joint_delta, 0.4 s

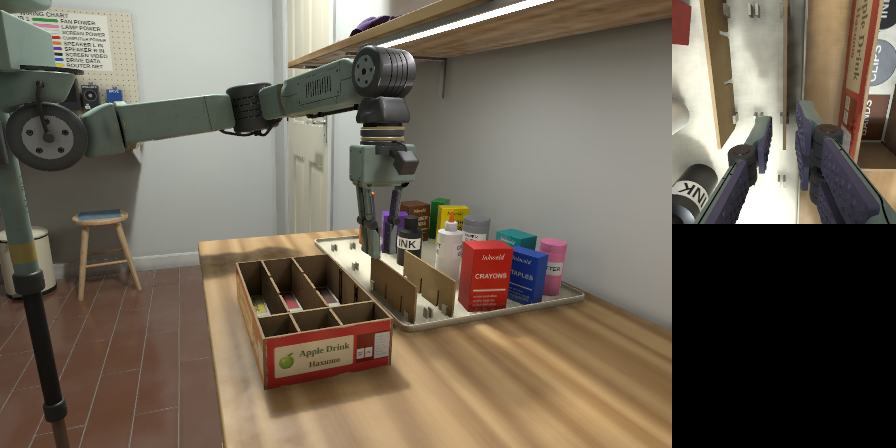R joints -19 97 83 88 82 94 15, 730 -254 885, 1 -6 -100, -100 -8 0, 19. Torso joints 612. Base. Camera 495 -831 1082, 26 93 -26, 96 -27 2

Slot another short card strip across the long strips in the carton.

R500475527510523476496499 B500500500
